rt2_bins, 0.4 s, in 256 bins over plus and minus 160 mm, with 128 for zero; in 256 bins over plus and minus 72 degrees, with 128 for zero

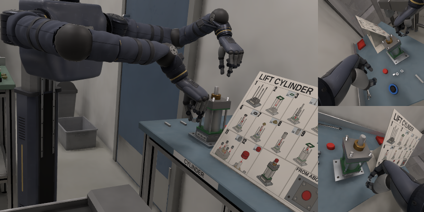R 572 53 98, -3 10 -99, 96 27 0, 1, tips 16 35 124, 16 57 126, 7 45 62, -10 43 56, -22 42 51. L 544 330 215, 0 0 -100, -87 50 0, 12, tips 15 -28 124, 15 -66 126, 7 -43 74, -10 -40 66, -22 -39 59. Base. Camera 1055 -956 427, -51 82 -26, 84 54 9

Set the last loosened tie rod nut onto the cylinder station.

0 128 128 74 128 128 128 255 128 128 128 128 128 128 128 128 128 128 128 128 128 128 128 128 128 128 128 128 128 223 128 128 128 128 128 128 128 128 128 128 128 128 128 128 128 128 128 128
